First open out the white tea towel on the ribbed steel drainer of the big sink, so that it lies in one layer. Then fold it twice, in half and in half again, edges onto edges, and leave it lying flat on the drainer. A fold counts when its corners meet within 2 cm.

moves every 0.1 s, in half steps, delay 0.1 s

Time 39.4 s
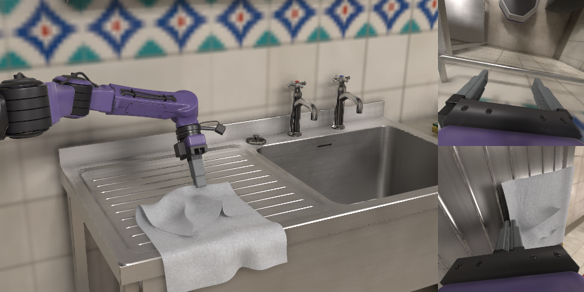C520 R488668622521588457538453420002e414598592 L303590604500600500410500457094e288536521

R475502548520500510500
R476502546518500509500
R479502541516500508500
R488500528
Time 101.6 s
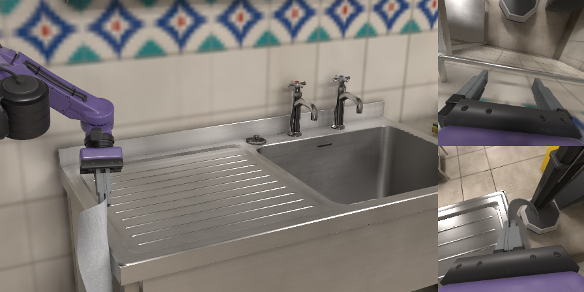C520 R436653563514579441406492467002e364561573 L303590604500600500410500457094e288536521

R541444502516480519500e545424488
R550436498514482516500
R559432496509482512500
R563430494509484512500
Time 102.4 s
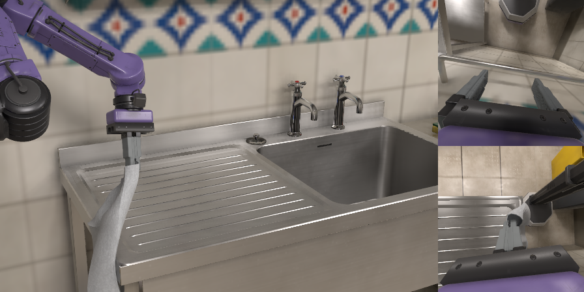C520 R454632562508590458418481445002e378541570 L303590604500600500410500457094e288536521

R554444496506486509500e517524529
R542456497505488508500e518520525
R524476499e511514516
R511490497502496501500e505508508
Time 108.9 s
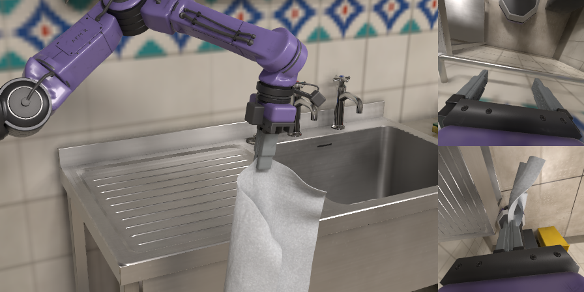C520 R521614520486599497543503410002e455543560 L303590604500600500410500457094e288536521

hold
hold
R501500498
hold
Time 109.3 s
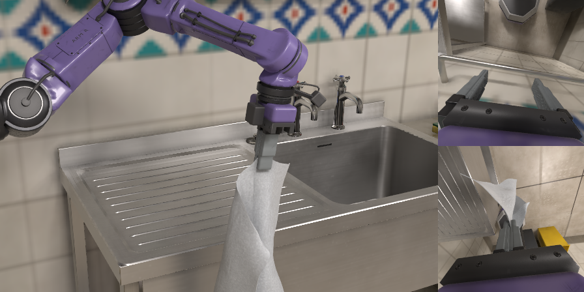C520 R521614520486599497543503410002e455543560 L303590604500600500410500457094e288536521

hold
hold
hold
hold
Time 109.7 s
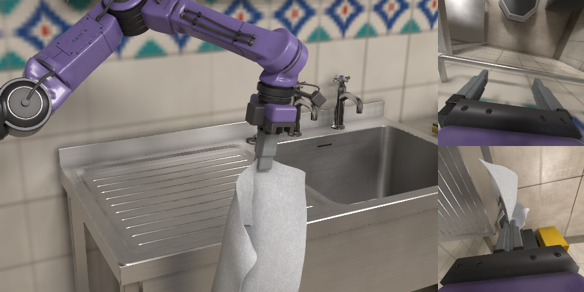C520 R521614520486599497543503410002e456544559 L303590604500600500410500457094e288536521

hold
hold
hold
hold
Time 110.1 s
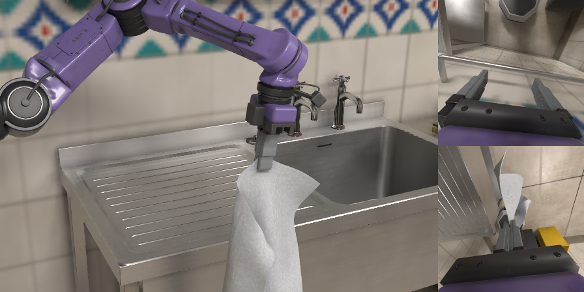C520 R521614520486599497543503410002e456544559 L303590604500600500410500457094e288536521

hold
hold
hold
hold
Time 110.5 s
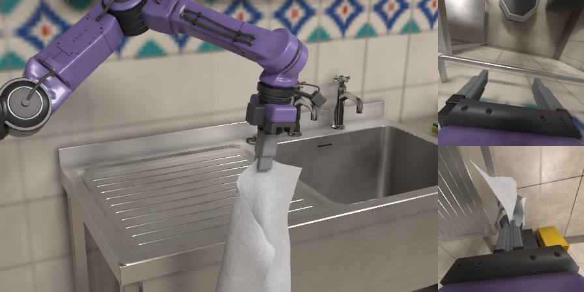C520 R521614520486599497543503410002e456544559 L303590604500600500410500457094e288536521

hold
hold
hold
hold
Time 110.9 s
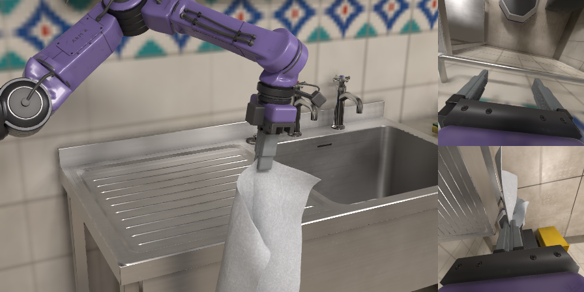C520 R521614520486599497543503410002e456544559 L303590604500600500410500457094e288536521

hold
hold
hold
hold
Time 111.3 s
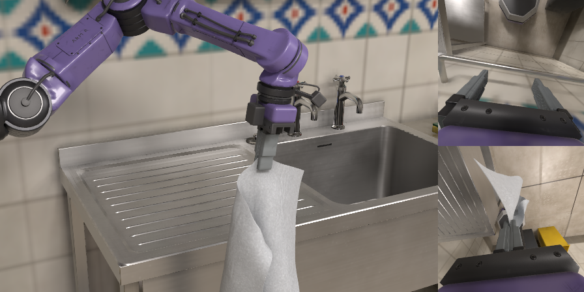C520 R521614520486599497543503410002e456544559 L303590604500600500410500457094e288536521

hold
hold
hold
hold
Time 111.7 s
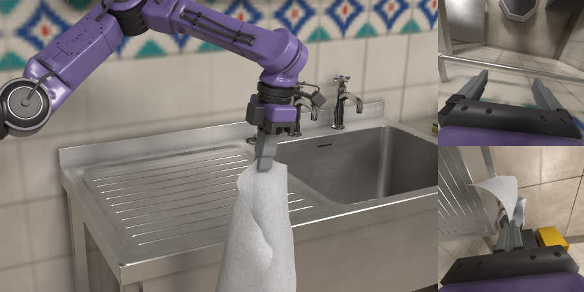C520 R521614520486599497543503410002e456544559 L303590604500600500410500457094e288536521

hold
hold
hold
hold
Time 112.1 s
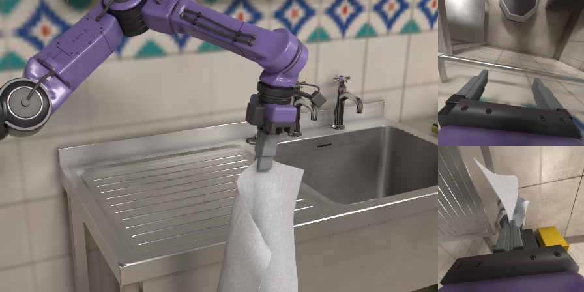C520 R521614520486599497543503410002e456544559 L303590604500600500410500457094e288536521

hold
hold
hold
hold
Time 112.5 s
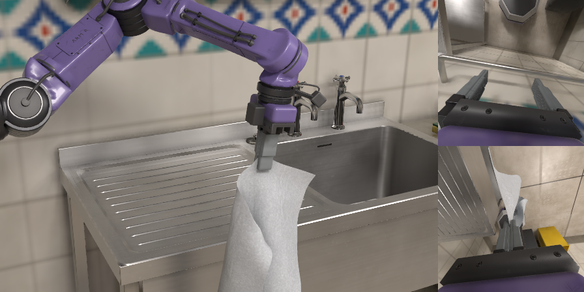C520 R521614520486599497543503410002e456544559 L303590604500600500410500457094e288536521

hold
hold
hold
hold
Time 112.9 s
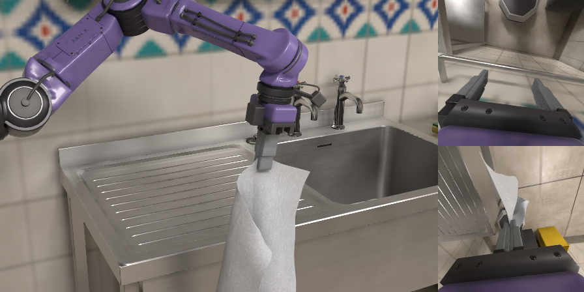C520 R521614520486599497543503410002e456544559 L303590604500600500410500457094e288536521

hold
hold
hold
hold
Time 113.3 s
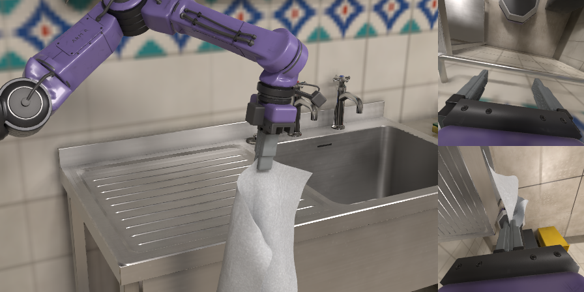C520 R521614520486599497543503410002e456544559 L303590604500600500410500457094e288536521

hold
hold
hold
hold
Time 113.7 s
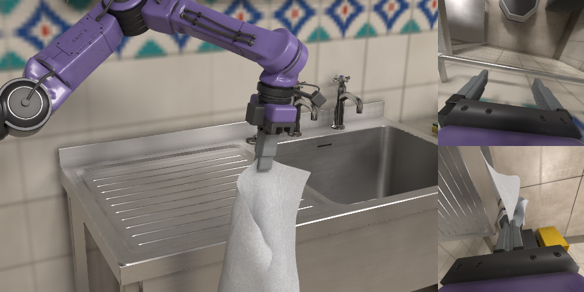C520 R521614520486599497543503410002e456544559 L303590604500600500410500457094e288536521

hold
hold
hold
hold
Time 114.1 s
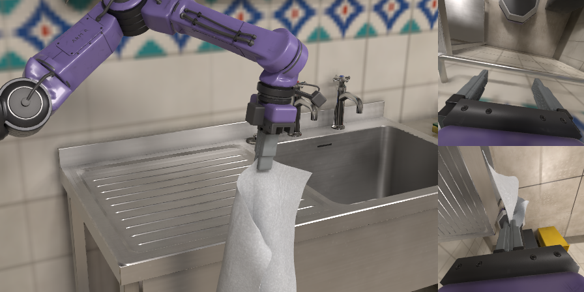C520 R521614520486599497543503410002e456544559 L303590604500600500410500457094e288536521

hold
hold
hold
hold
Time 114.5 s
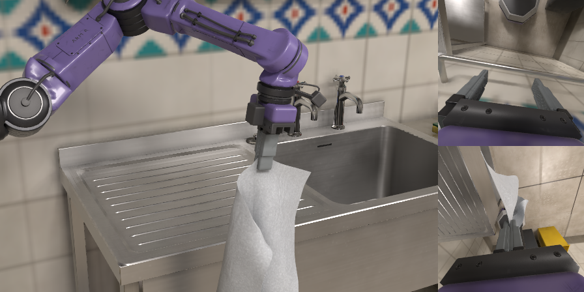C520 R521614520486599497543503410002e456544559 L303590604500600500410500457094e288536521

hold
hold
hold
hold
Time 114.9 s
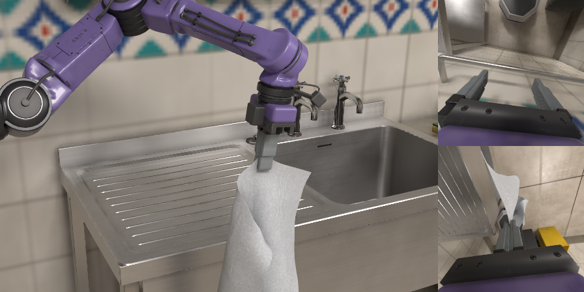C520 R521614520486599497543503410002e456544559 L303590604500600500410500457094e288536521

hold
hold
hold
hold
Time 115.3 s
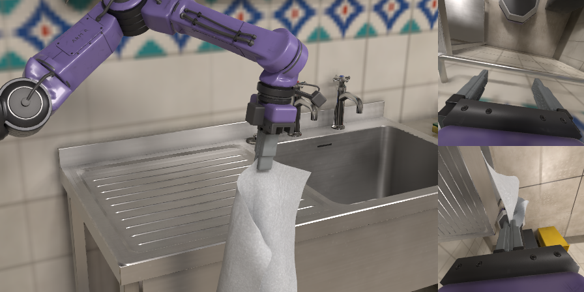C520 R521614520486599497543503410002e456544559 L303590604500600500410500457094e288536521

hold
hold
hold
hold
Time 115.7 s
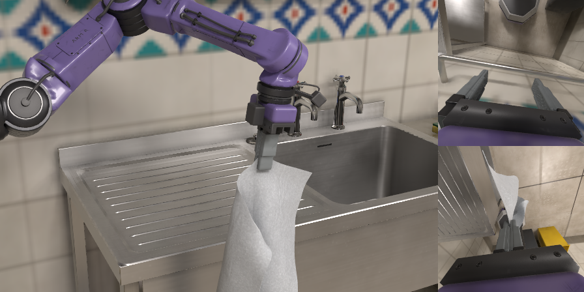C520 R521614520486599497543503410002e456544559 L303590604500600500410500457094e288536521

hold
hold
hold
hold
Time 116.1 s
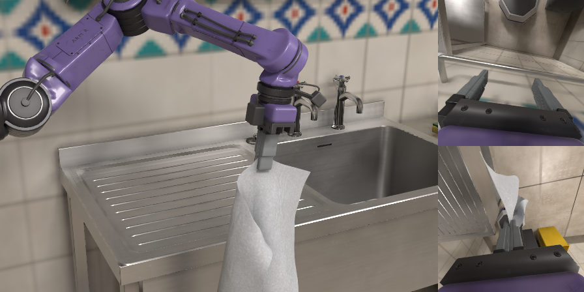C520 R521614520486599497543503410002e456544559 L303590604500600500410500457094e288536521

hold
hold
hold
hold
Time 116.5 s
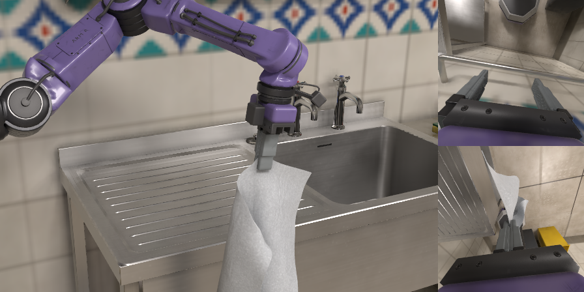C520 R521614520486599497543503410002e456544559 L303590604500600500410500457094e288536521

hold
hold
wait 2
R494520513503500499500e499516516
R489544526506500499500e500536535
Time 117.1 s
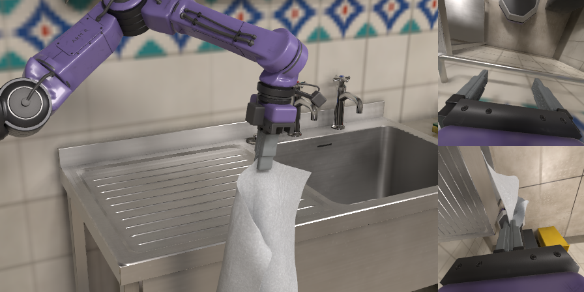C520 R521614520486599498543504410002e455544560 L303590604500600500410500457094e288536521

R481572542508500498500e495546546
R479588553509500496500
R477598561512500496500
R476598562510500495500
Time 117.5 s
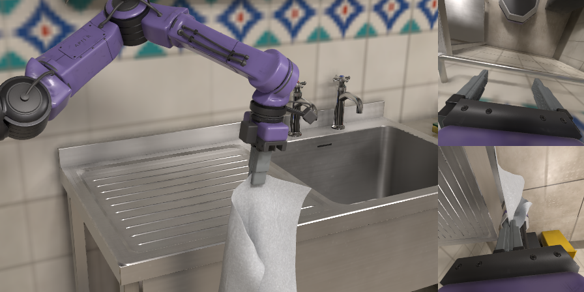C520 R518629529488599503543508410002e454551567 L303590604500600500410500457094e288536521

R474586561501502491500
R476572562487500487500
R475558564476500483500
R474552569470500479500
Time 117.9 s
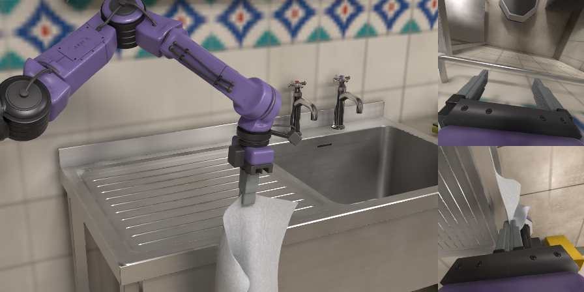C520 R514643540495600498543501410002e448553574 L303590603500600500410500457094e288536521

R472544568470500479500
R472540565472498480500
R472536560473498483500
R472536560474498484500
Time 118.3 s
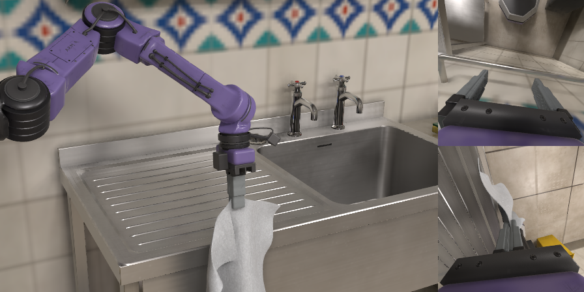C520 R510649550505598483543482411002e437557583 L303590604500600500410500457094e288536521

R473534563474500484500e424552540
R472532565476500485500
R470530564478500486500
R470528564481498488500
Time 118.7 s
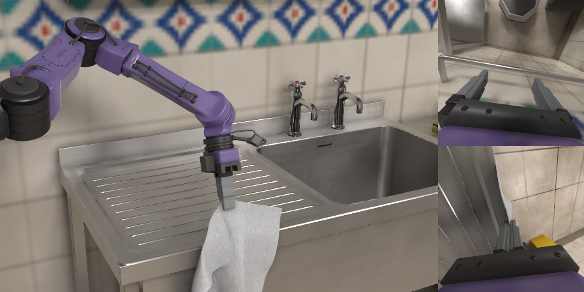C520 R504656562516593466540463416002e420569591 L303590604500600500410500457094e288536521

R468528567485498491500
R468526567488500493500
R467524569489500495500
R469522570490500496500
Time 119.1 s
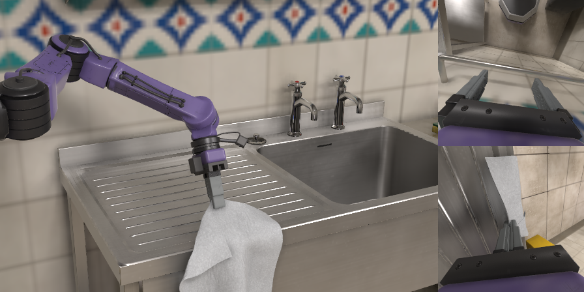C520 R499661574520589459538454420002e411578594 L303590604500600500410500457094e288536521

R468522572490500496500
R467520573491500495500
R464518577493500496500
R462514580
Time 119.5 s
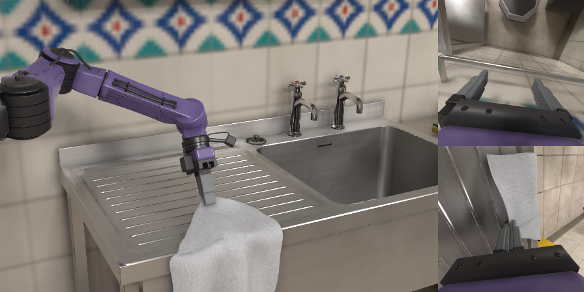C520 R494664585523586454537449422002e406584594 L303590604500600500410500457094e288536521

R460512584
R457508589e485532498
R456506590502500501500
R455506592
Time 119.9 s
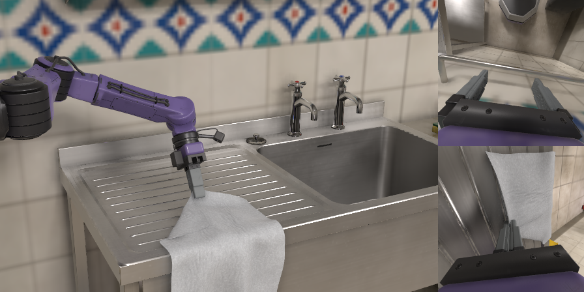C520 R487666600523585453537448423002e403589593 L303590604500600500410500457094e288536521

R456504590503500502500e501530498
R456506590e505532496
R456506590503500502500e514534497
R455506592503500502500e524530496
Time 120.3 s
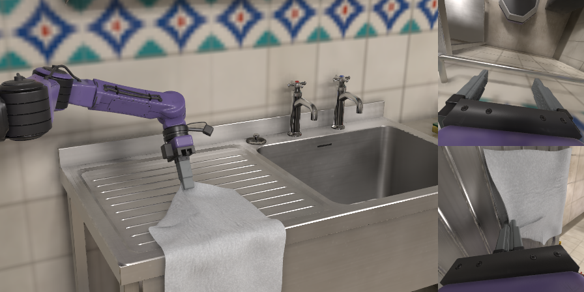C520 R478667618522586454537449422002e403596593 L303590604500600500410500457094e288537521

R456504590505500503500e531526496
R457504589510500504500e536524499
R458502587515500507500e538512500
R458502587520500510500e539500501
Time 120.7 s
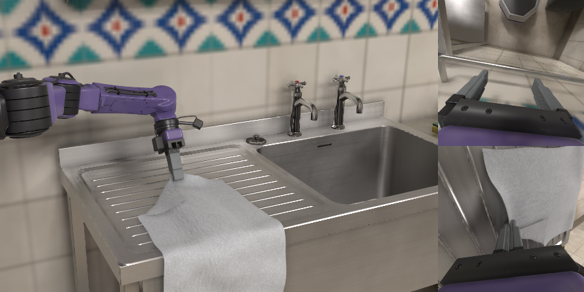C520 R472668632521588457538452421002e407599592 L303590604500600500410500457094e288536521

R459500585523500512500e541490502
R459500585525500513500e546492498
R464500577524500510500e545492500
R469498565520500510500
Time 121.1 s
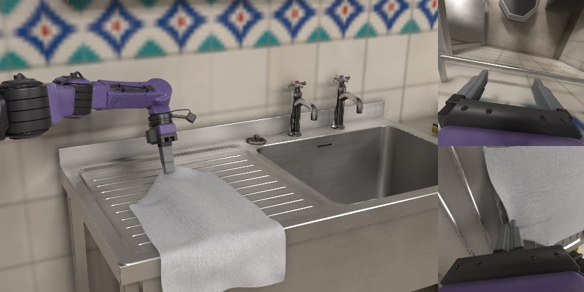C520 R464668646515594468541465416002e415599592 L303590604500600500410500457094e288536521

R481500542515500507500
R492498521
hold
hold
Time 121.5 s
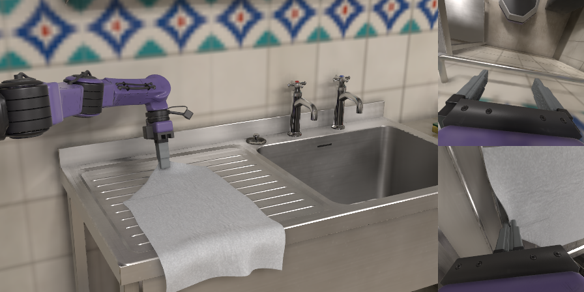C520 R461668653512596476542473413002e421598592 L303590604500600500410500457094e288536521

hold
hold
hold
hold
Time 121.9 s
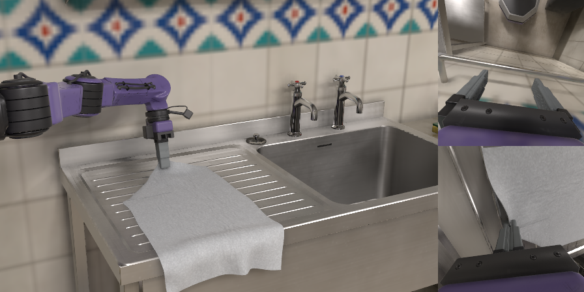C520 R461668653512596476542473413002e421598592 L303590604500600500410500457094e288536521

R499498502
hold
hold
hold
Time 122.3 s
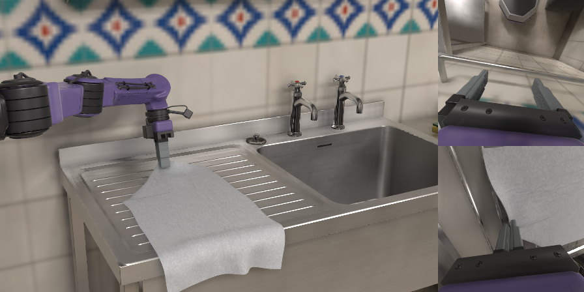C520 R461668653512596476542473413002e421598592 L303590604500600500410500457094e288536521

hold
hold
hold
hold
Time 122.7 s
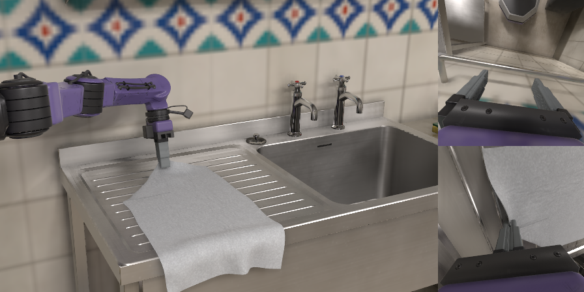C520 R461668653512596476542473413002e421598592 L303590604500600500410500457094e288536521

hold
hold
hold
R488502519511500505500
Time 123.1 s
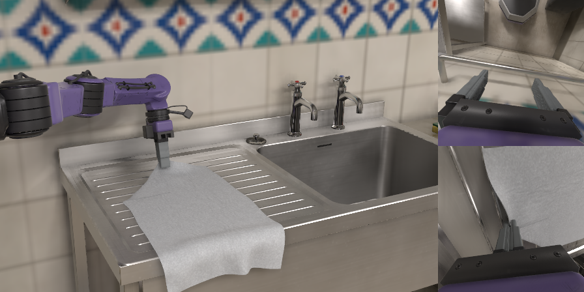C520 R461668653512596476542473413002e421598592 L303590604500600500410500457094e288536521

R476502539520500510500
R466502559531500514500
R464502562533500515500
R464502562533500515500
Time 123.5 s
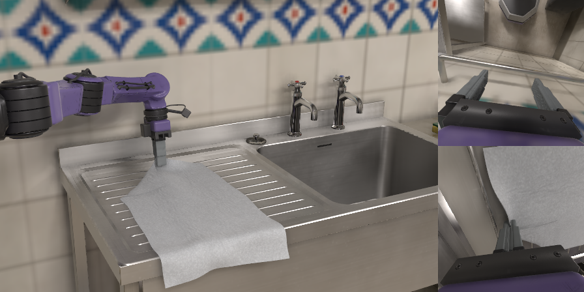C520 R457668660506599487543486411002e421597592 L303590604500600500410500457094e288536521

R468502556529500513500
R481500538521500508500
R491500518
hold
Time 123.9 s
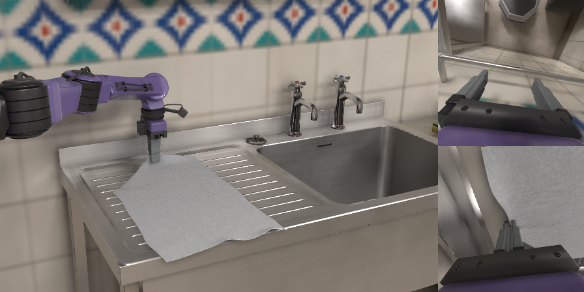C520 R453669669499600503543503410002e419596592 L303590604500600500410500457094e288536521

hold
hold
hold
hold
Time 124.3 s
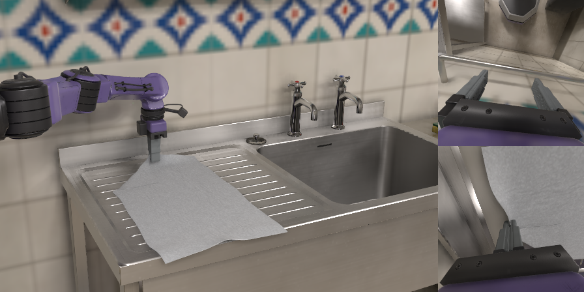C520 R452668669499600504543504410002e419596592 L303590604500600500410500457094e288536521

hold
hold
R498504503515500509526
R497504505527500514532
R495492504525500513500
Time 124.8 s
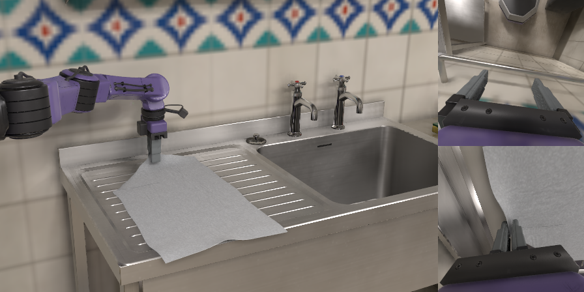C520 R452669669496600508543508410025e418595593 L303590604500600500410500457094e288536521

R493474503
R494458499501496498500
R496452491493490496496
R500462477490478494500
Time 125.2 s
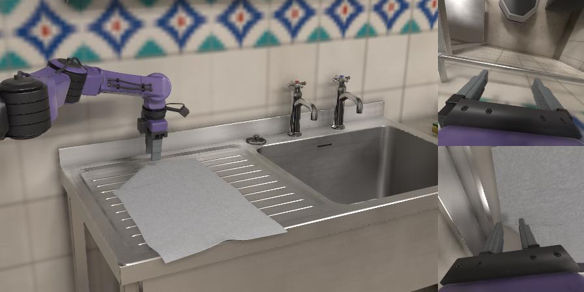C520 R451664670493599516544517412032e410590594 L303590604500600500410500457094e288536521

R507476462490466494496
R511488452493456493500
R514492447494452494497
R515494446494452494500
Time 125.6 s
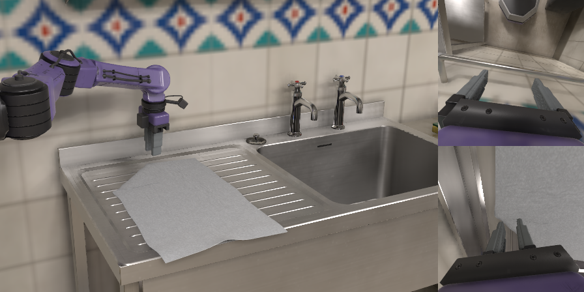C520 R453660662495599509564510424023e405584594 L303590604500600500410500457094e288536521

R515496446493454493496
R515500446493454493500
R516506447493456496497
R519520439497458501500
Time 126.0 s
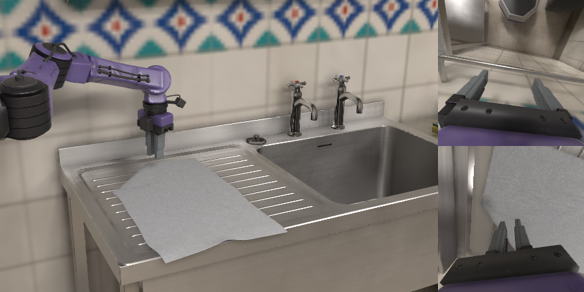C520 R455660654496600504581505442016e402581593 L303590604500600500410500457094e288536521

R522534434500462504500
R521542435501466506500
R519542446501472506500
R511528467
